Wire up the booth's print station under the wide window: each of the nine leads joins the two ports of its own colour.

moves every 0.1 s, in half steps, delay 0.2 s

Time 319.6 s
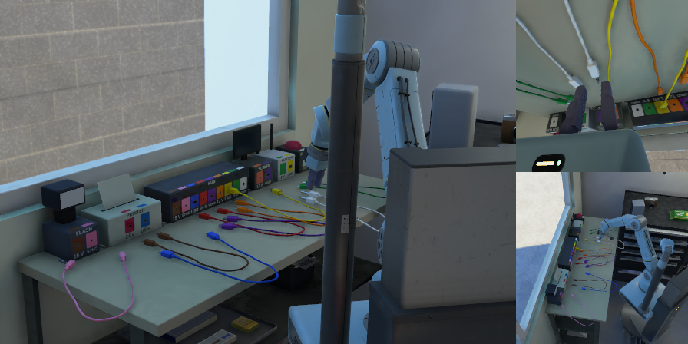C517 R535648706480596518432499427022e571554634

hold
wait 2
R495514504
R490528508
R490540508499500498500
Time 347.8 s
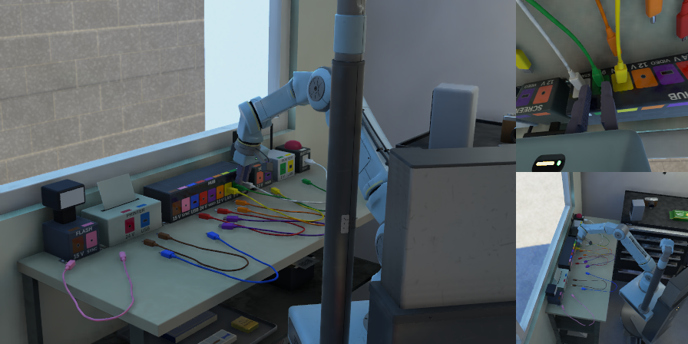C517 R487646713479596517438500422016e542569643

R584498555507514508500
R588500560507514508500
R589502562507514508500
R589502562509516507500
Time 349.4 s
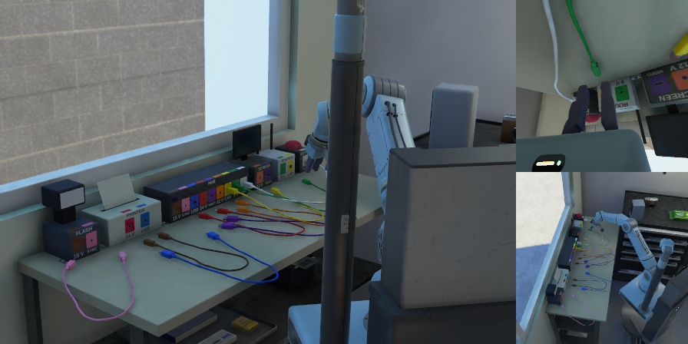C517 R536648747474589537418500442019e570576654

R493512509
R488526518
R488540520499502498500
R492542514
R495536509
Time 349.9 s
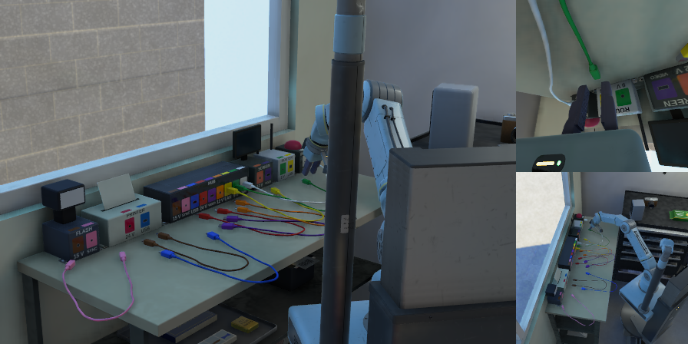C517 R534652750474589537418500443019e569579656

R497522503
R500508500
hold
hold
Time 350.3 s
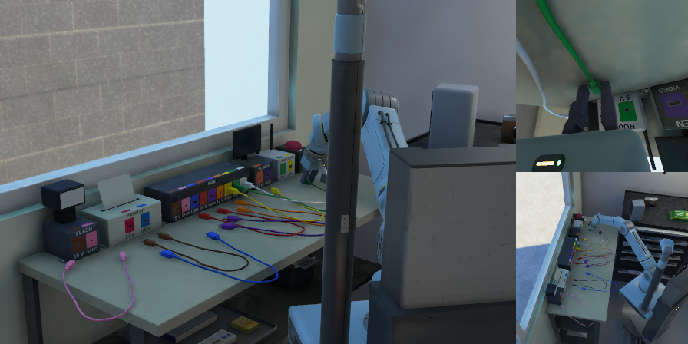C517 R533658751475589537418500443019e567585659

R500500500
R500500500500500500481
hold
R503500501
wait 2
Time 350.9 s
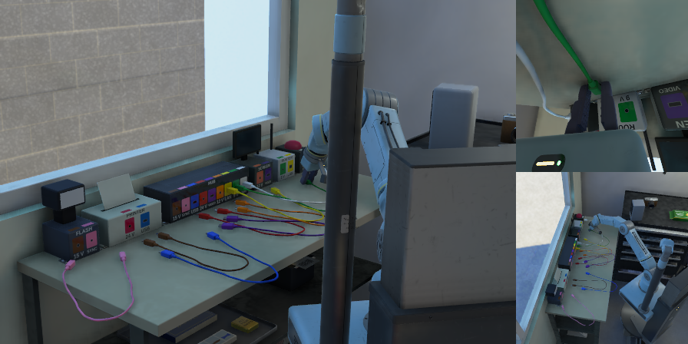C517 R533658751475589537418500443012e567585659

hold
R501488497500498500500
R503472497500496500500
R500458496500492500500
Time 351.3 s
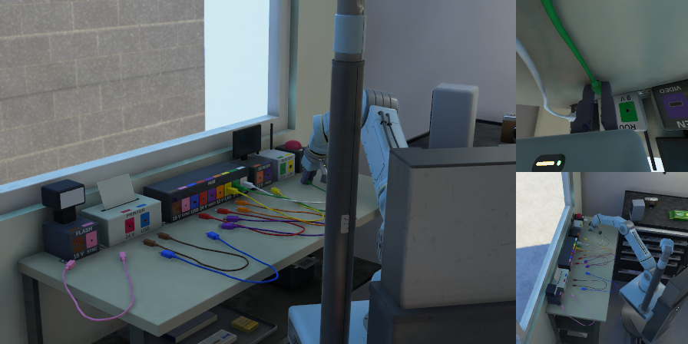C517 R534658752475589537418500443011e567585659

R492456497500486500500
R475466501500478500500
R461484509501472502500
R456502513501472502500
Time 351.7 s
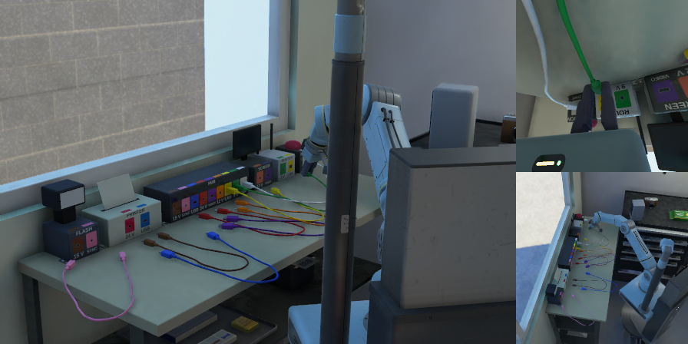C517 R533651751472589536422501438011e569582657

R464510512501476502500
R476512509500484500500
R488512507
R493508505500498500500
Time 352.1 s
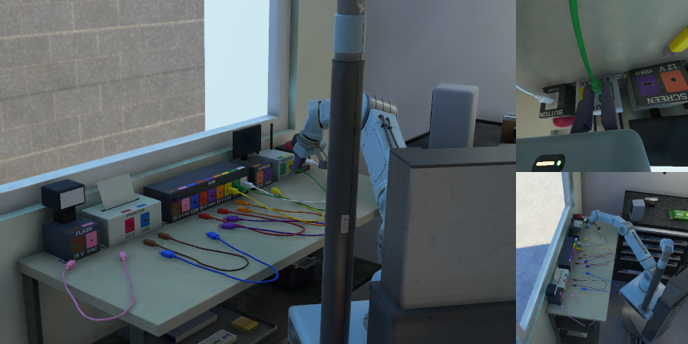C517 R525649753465589530435500424011e566589661

R497504503
hold
R498498501
hold
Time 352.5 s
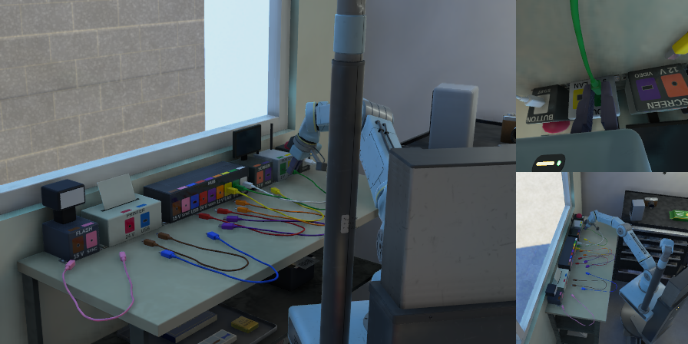C517 R523651754464589528438500421011e565593663

R500500500
hold
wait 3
R497500503502500499500
R495500504
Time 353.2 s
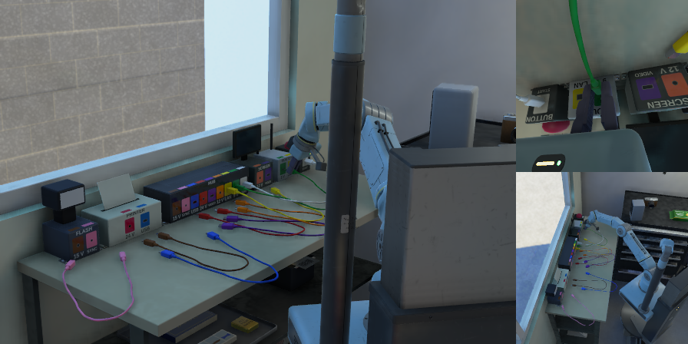C517 R523651754464589529438500422011e565593663

R493500505
R492500507
R490500508
R490502506
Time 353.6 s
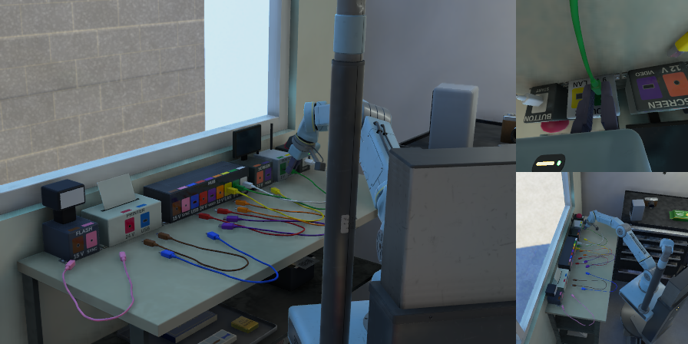C517 R522651755465589529438501422011e564594663

R487502505
R483502507
R481500507
R478500511
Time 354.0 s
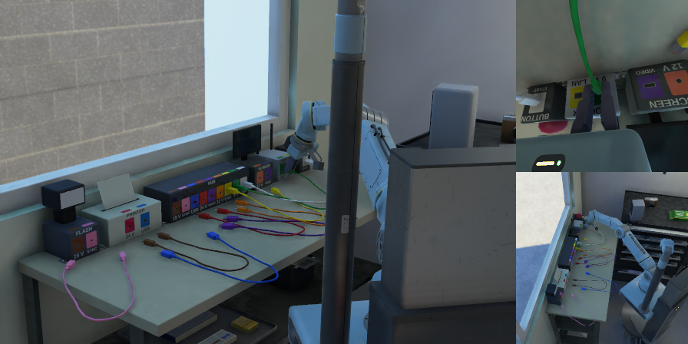C517 R521651756465589529438501422011e562596664

R476502509
R472502511
R470502512
R471502509
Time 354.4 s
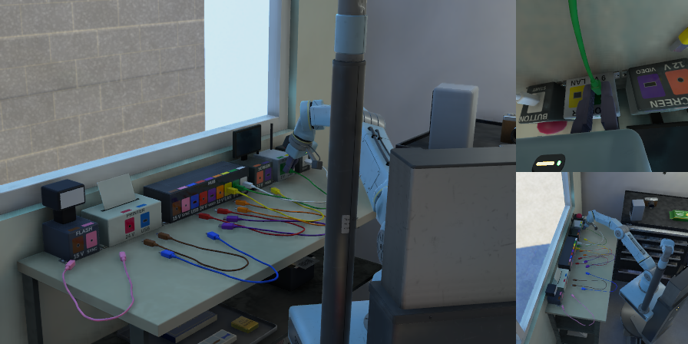C517 R520651756466590528437501422011e560598664

R471502509
hold
R496502501500500500500
R496502501501498502500
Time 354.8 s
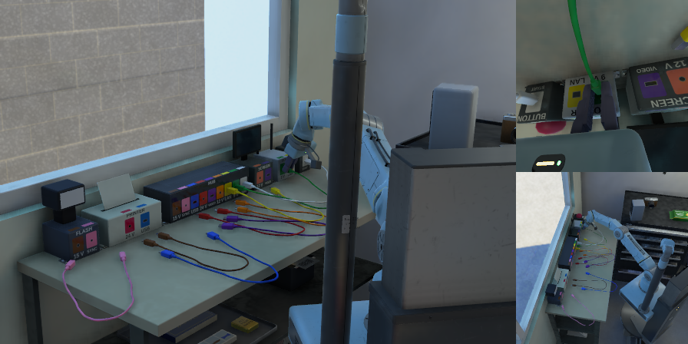C517 R520651756467590528437501422011e559600664

hold
hold
R491502499501500502500
hold
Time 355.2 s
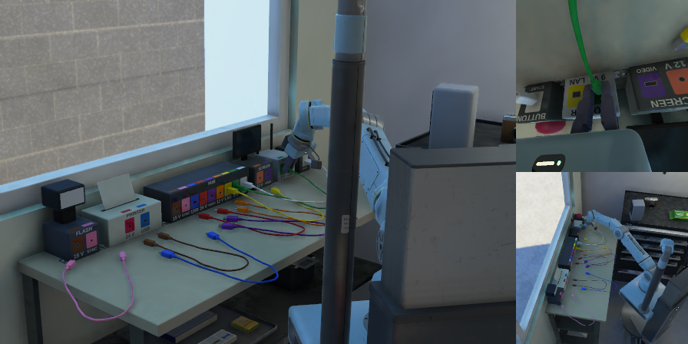C517 R520651756466590528438501422011e560599664

R493502498501498502500
R497500499501498504500
R504500499
hold
